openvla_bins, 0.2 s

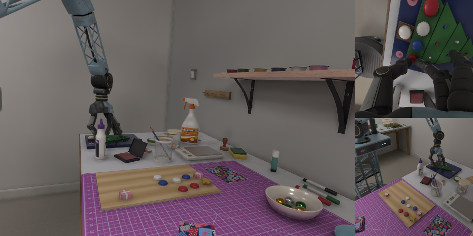R -394 86 1146, -7 99 14, 77 -4 64, 5, tips 0 -16 176, 30 94 176, 0 13 178, -30 95 176. Camera 344, 7 -99 -15

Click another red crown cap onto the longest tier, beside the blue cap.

128 132 129 128 128 128 0 128 132 126 128 129 128 128 124 126 128 128 128
